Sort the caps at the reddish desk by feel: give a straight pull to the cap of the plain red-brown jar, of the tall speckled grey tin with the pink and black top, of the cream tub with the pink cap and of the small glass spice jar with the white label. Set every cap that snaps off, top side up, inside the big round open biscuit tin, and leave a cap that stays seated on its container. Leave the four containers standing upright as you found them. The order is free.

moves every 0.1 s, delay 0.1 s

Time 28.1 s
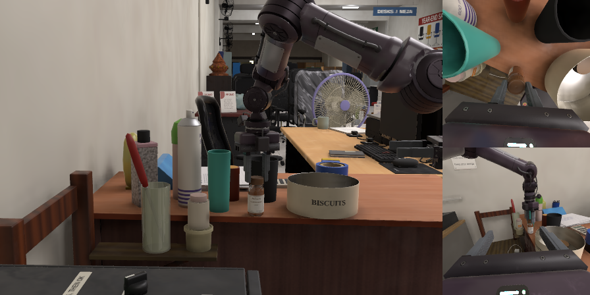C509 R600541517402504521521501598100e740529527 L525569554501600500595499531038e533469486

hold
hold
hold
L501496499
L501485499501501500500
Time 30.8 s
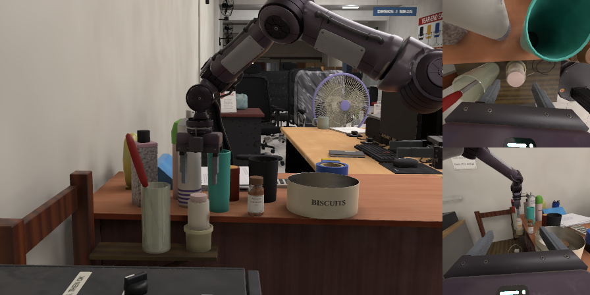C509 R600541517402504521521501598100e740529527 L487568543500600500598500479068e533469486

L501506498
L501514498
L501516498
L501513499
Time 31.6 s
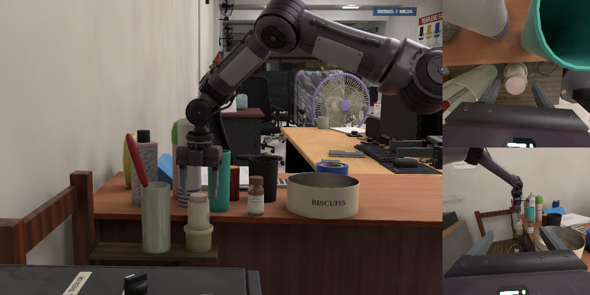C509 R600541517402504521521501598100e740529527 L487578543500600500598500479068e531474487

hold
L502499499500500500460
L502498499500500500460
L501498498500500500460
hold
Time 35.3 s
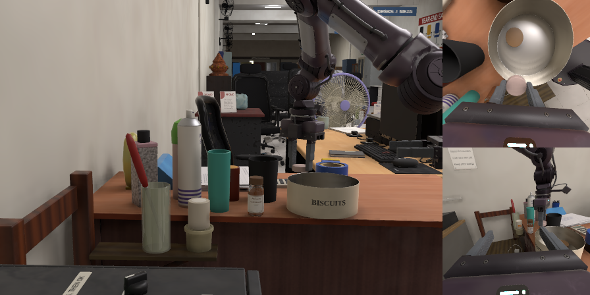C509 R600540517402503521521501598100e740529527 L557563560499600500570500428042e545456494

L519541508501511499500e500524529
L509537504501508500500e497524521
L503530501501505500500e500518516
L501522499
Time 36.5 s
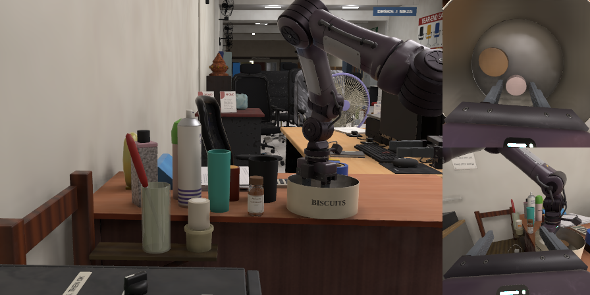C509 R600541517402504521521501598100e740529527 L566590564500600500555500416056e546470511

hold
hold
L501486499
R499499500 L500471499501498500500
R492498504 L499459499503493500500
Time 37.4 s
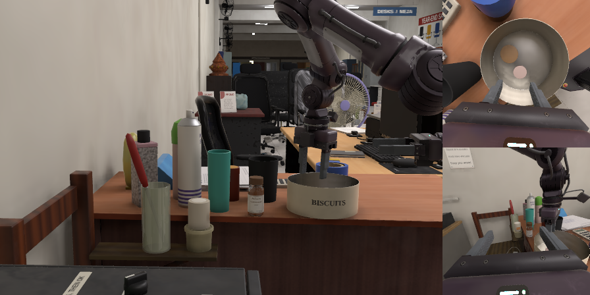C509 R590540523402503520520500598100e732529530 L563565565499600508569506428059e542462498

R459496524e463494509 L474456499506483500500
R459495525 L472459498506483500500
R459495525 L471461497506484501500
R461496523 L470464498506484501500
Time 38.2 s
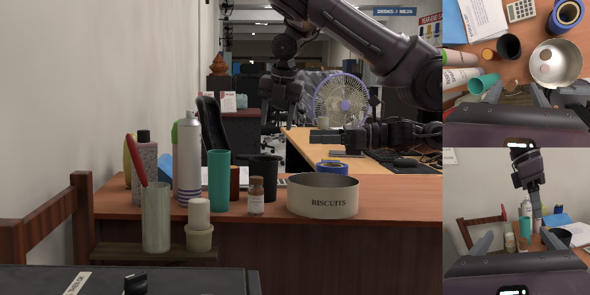C509 R556537544402503520520500598100e701526534 L536532564491596525595516474059e536460473

R499499500 L466474498507484501500
L463476499507484501500
L462479500506483500500
L461482500506483500500
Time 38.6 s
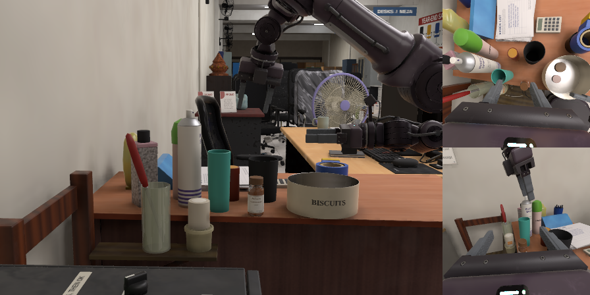C509 R555537544402503520520500598100e699526534 L520521564483594531599517501059e537458468

L460483501507483501500
L459485502507483501500
L458488503506483501500
L457491504506484501500
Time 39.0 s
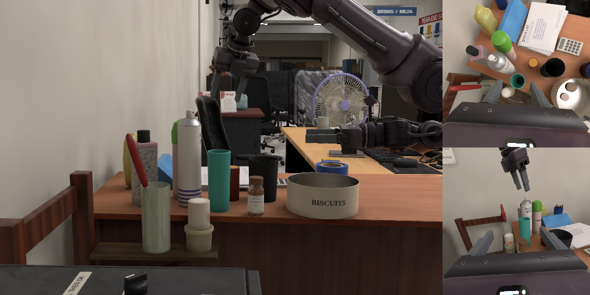C509 R555537544402503521521500598100e699526534 L501515566475590535595516528059e536458468

L457493506507484501500
L456495507507483501500
L455498508507483501500
L454502509507483500500
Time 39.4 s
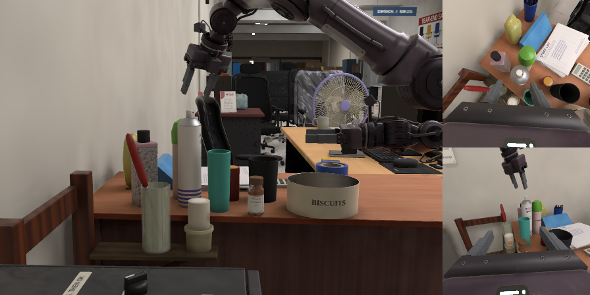C509 R555537544402503521521500598100e699526534 L480512569465587535584512553059e536459475

L453506510507484500500
L453511512507484501500
L455516513506484501500
L460522512506485501500
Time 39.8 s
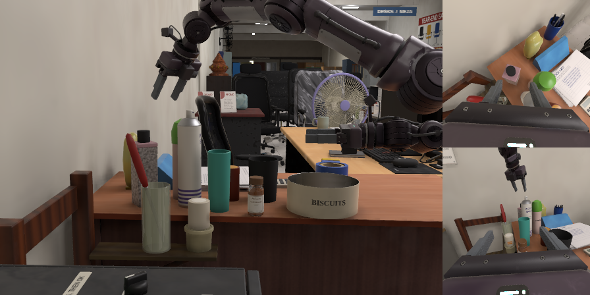C509 R555537544402503521521500598100e699526534 L461516574458584534570506571059e537464490

L468527511506487501500
L481527506504491501500
L493522502503495501500
L499512499
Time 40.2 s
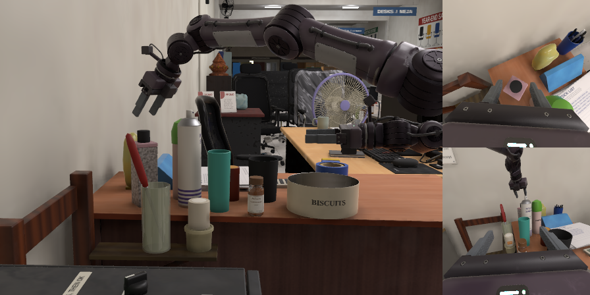C509 R555537545402504521521500598100e699526534 L446528579450581531554501584059e538475505

L502503498501499500500
hold
hold
hold
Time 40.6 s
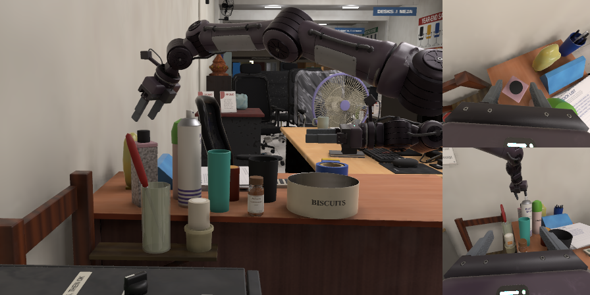C509 R555537544402503521521500598100e699526534 L446530579450581531552500585059e538477505

L502499497
L502503497
L503510498
L503514499500501500500
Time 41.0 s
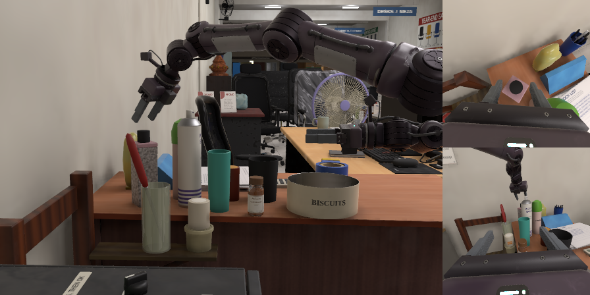C509 R555537544402503521521500598100e699526534 L446532579450581531552500585059e537477505

L503514499
L503513498
L502511497
L502510498
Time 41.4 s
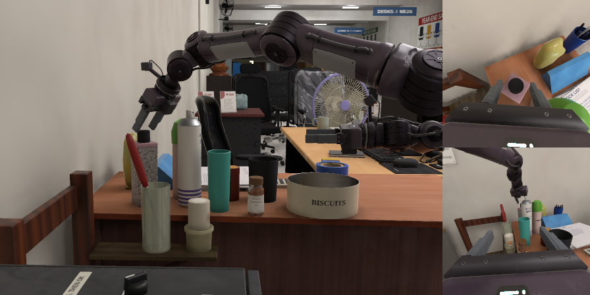C509 R555537544402503521521500598100e699526534 L446539580450581531553500585059e536479504

L503510498
L503507498
hold
hold
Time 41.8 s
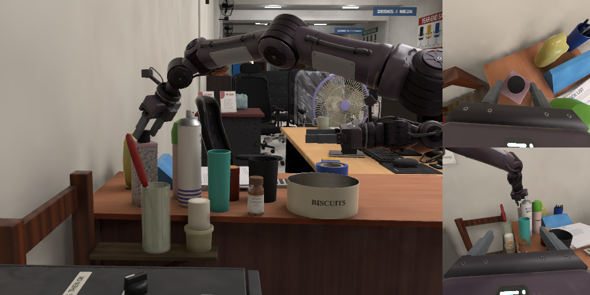C509 R555537544402503521521500598100e699526534 L446543580450581531553500585059e535481503

L502498497500500500460
L502499497500500500460
L502499498500500500460
hold
L502498498500500500460
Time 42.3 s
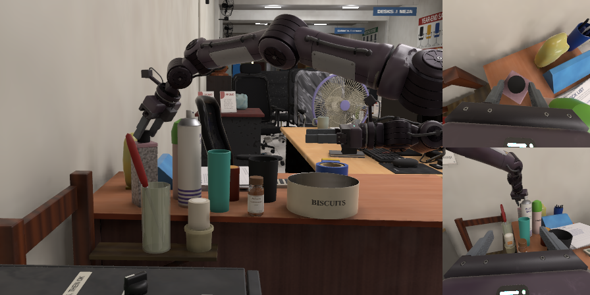C509 R555537544402503521521500598100e699526534 L446543580450581531553500585045e535481503

L502498498500500500463
hold
L502495498
L502492498
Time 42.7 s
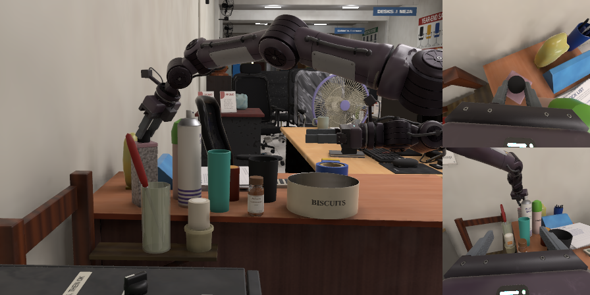C509 R555537544402503521521500598100e699526534 L446543580451581531553500585034e535481504

L503486498500500501500
L503483497
L503487497
hold
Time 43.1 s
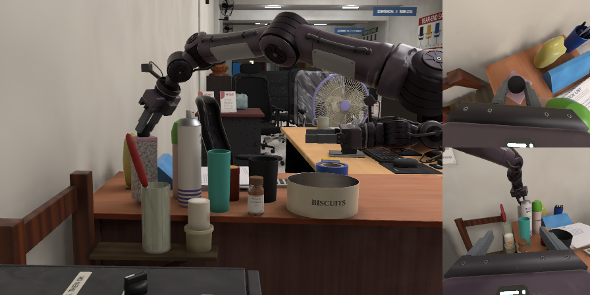C509 R555537544402503521521500598100e699526534 L446538579450581531553500585034e536479504

hold
L502498498
hold
hold
L504497497
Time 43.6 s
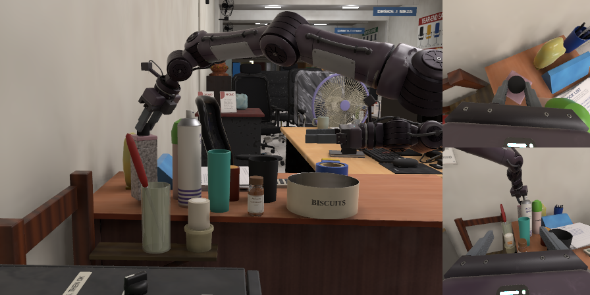C509 R555537544402503521521500598100e699526534 L446538580450581531553500585034e536479504

L504497496
hold
hold
L503497498
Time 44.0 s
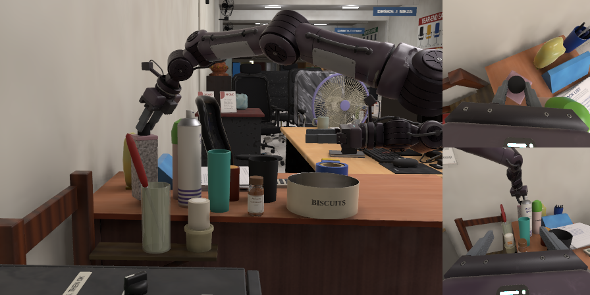C509 R555537544402503521521500598100e699526534 L446538579450581531553500585034e536479503

hold
L503494498
L503485496500501500500
L505474493500503500500
L509464486501504501500
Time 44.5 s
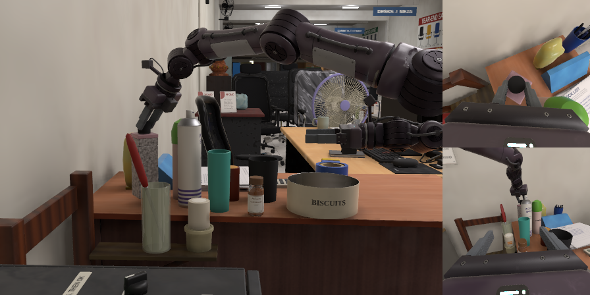C509 R555537545402503521521500598100e699526534 L446535579451581531554500584034e536478503

L513460478501505501500
L517464473500506500500
L519470472500507500500
L521476472500507500500
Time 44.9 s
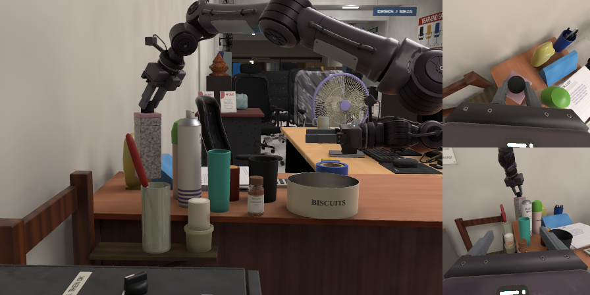C509 R555537544402503520520500598100e699526534 L451520571453581535560501580034e534469489

L524481472500507499500
L526483473500507500500e496501462
L529484474500507500500e501497463
L533485474500507500500e505494463
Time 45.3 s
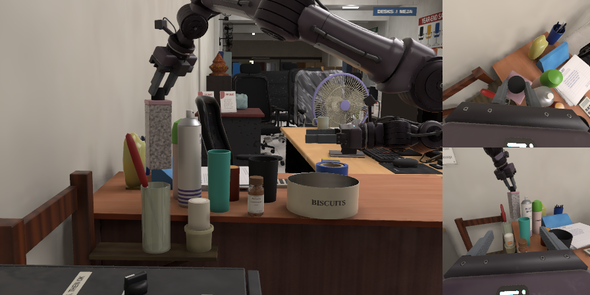C509 R555537544402503520520500598100e699526534 L459512561456581540568500574034e530469470

L537487473500508500500e506496462
L542489473500509500500e510495461
L547491476500510500500e513493463
L550493480500510499500e512498467
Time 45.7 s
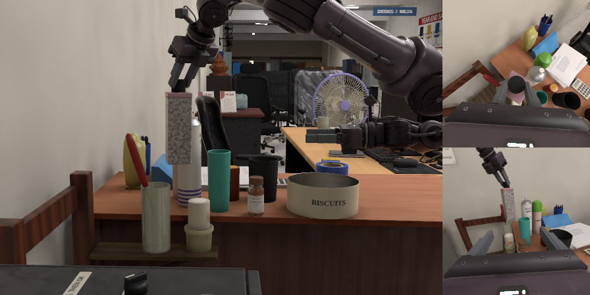C509 R555537544402503520520500598100e699526534 L476506549462580546577501564034e533467451

L552494485500510499500e509502474
L554496491500510500500e507504480
L555498496499510500500
L555499501500510500500
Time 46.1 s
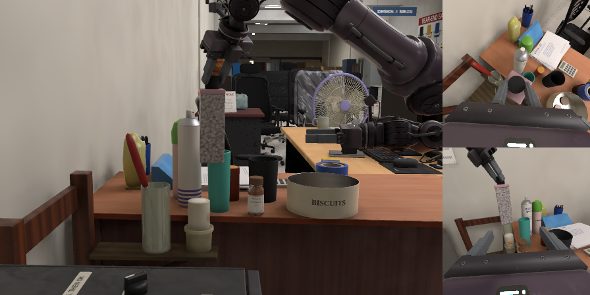C509 R555537544402503521521500598100e699526534 L498504542469580551586500551034e538468437

L555500505500509500500e505497495
L554502508500509499500e507491498
L555504509500509499500e502495502
L554506508500508500500e496500506
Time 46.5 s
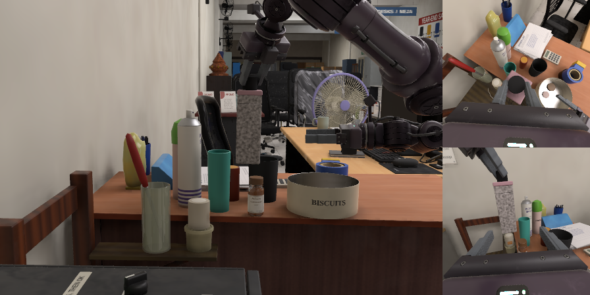C509 R555537544402503520521500598100e699526534 L522505544477581554592500539034e540467434

L553510505500507500500e494502508
L552513502500506499500e494502508
L547514498e495501509
L540514495e496500508
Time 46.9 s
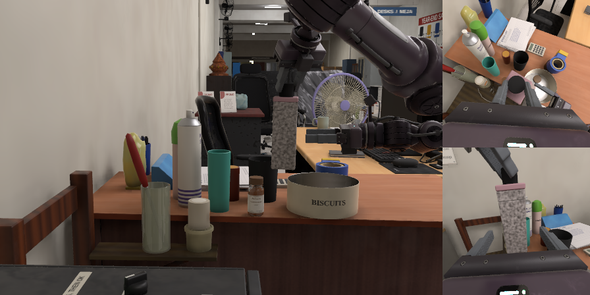C509 R555537544402503521521500598100e699526534 L544509546483581556596500529034e539468436

L531512495500501500500
L522508495
L514504496
R501499499 L506501498
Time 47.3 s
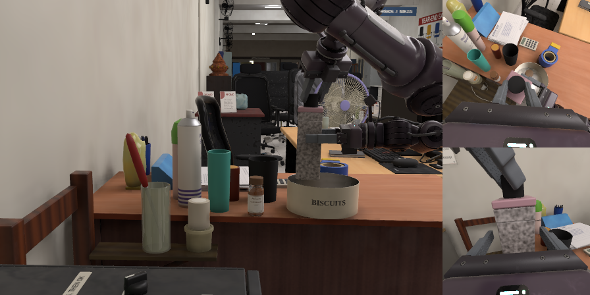C509 R555537544402503521521500598100e699526534 L557515545483581557596500528034e537467439

hold
hold
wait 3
L501499499
L500499500
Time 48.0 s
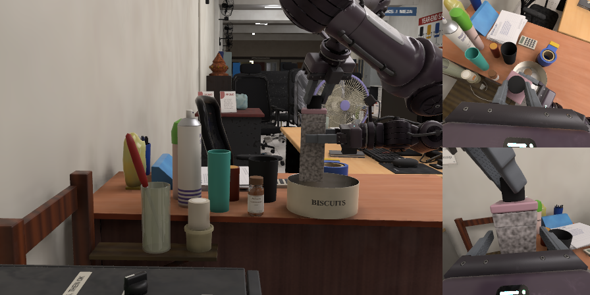C509 R555537544402503521521500598100e699526534 L559516544484581556596500528034e537467439

hold
hold
hold
R502499500500499500465
R502499502
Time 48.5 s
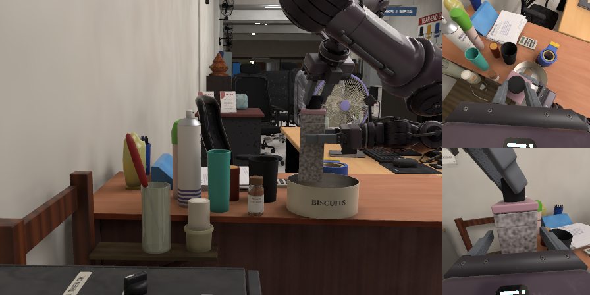C509 R555537545402503521521500598100e699526534 L559516545484581556596500528034e537467440

hold
hold
R501498499501500500472
hold
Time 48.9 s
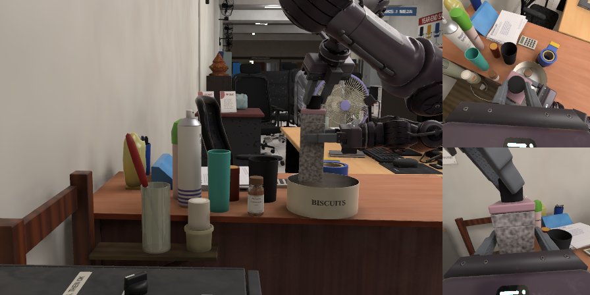C509 R555537545402504520520500598071e699526534 L559516545484581556596500528034e537467439

R501499499
hold
R501499499500500500497
hold
R501499499500500500490
R501499499500500500490
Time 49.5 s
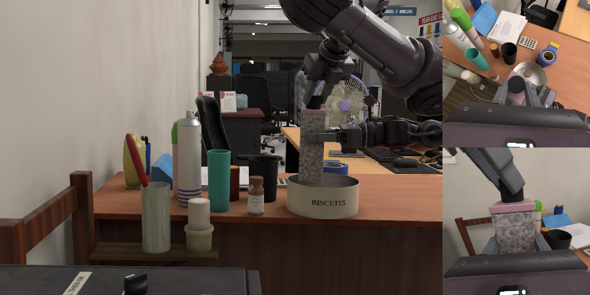C509 R555537545402504520520499598060e699525534 L559516545483581557596500528034e537467439

R501499499500500500490 L502498498
L502496498
L502493498
L501492498
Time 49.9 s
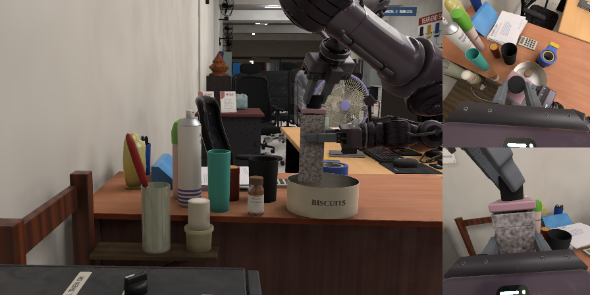C509 R555537545402504520520500598060e699526534 L559515544483581557596500528034e537467439

L501492499
L501492499
L501493498
L501495498
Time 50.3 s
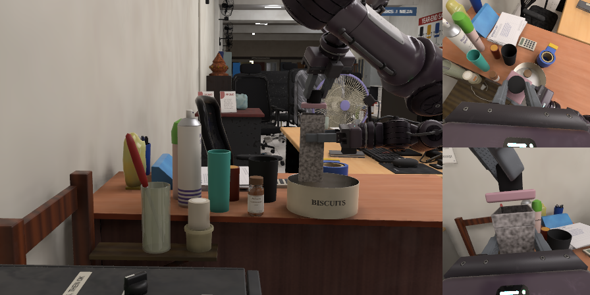C509 R555537545402504520520500598060e699525534 L559512544484581557596500528034e538466439

hold
hold
hold
R511499493 L505495507500503500500
R522500486 L510491516500506500500
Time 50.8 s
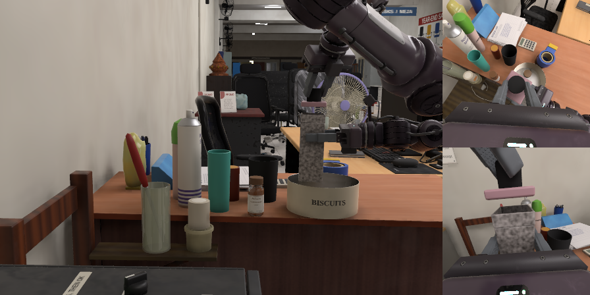C509 R555537545402504520520500598060e699525534 L559511544484581557596500528034e538466439

R533501481500500501500 L516493524500510500500
R540502476 L520498529500515500500
R542503473 L520506528501517500500
R542503472 L518513525501518500500
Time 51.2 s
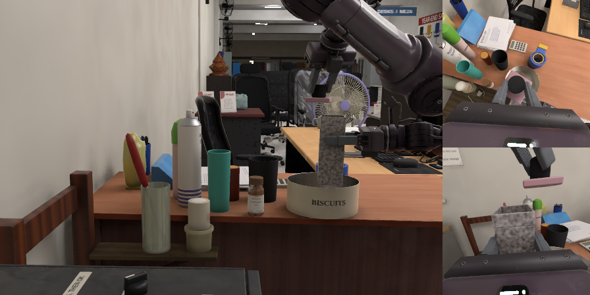C509 R568538537402504520520500598060e712527535 L565509555493581558599500512034e537462448

R543503472 L516518521501518500500e491506520
R543502472500500501500 L515522517501518500500e492508517
R541502474 L513524513501518500500
R537502476e531501490 L511525511500518500500
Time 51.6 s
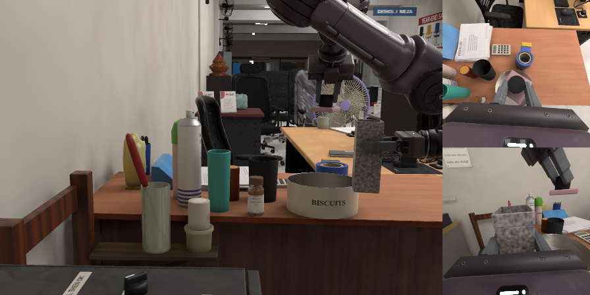C509 R587540525402503520520500598060e728528532 L572517565509581558599500485034e533465457

R528502481e523499492 L508526509500517500500
R519501487 L506527506500517500500
R510500493 L505527504501518500500
L504527502500518500500
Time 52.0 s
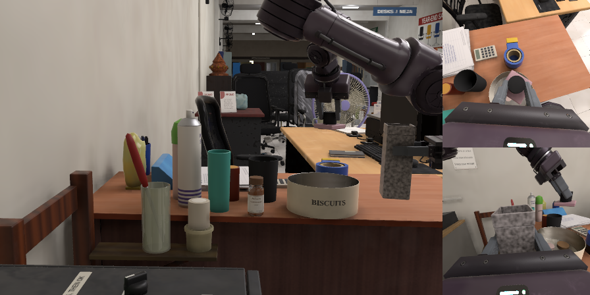C509 R600541517402503520520500598060e739529528 L576530570525581553591500458034e529471463

L503527500500518500500
L503528499500518500500
L503528498500517501500e497507514
L503529496500517501500e498506515
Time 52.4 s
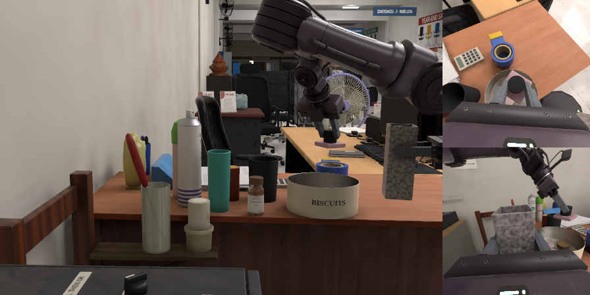C509 R600541517402503520520500598060e740529527 L577543571539581544575499434034e527476467

L504529495501518500500e498508516
L504530495501518500500e499508519
L506531495500518500500e501505523
L509532495500518500500e504501527
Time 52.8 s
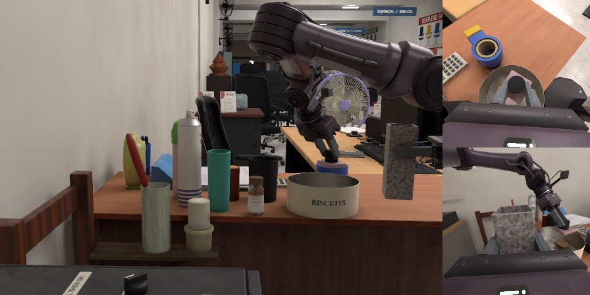C509 R600541517402503520520500598060e740529527 L578556569549581532554500416034e526479474

L511532495500517500500e506496529
L512533495500516500500
L508531496500512500500
L504526497500508500500
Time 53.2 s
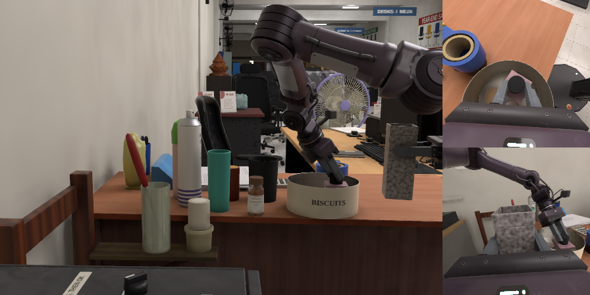C509 R600541517402503520520500598060e740529527 L582571568556581517530500405034e529478487

L501519498
L500515499
R501499498 L500511499
L501509498501500500513
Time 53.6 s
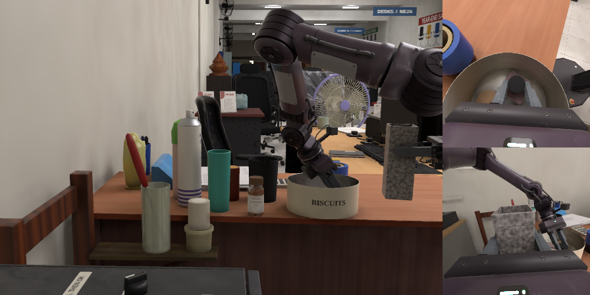C509 R600541517402503520520500598060e740529527 L583581568558581513523500403034e531480494

hold
L501500499500500501500
hold
hold
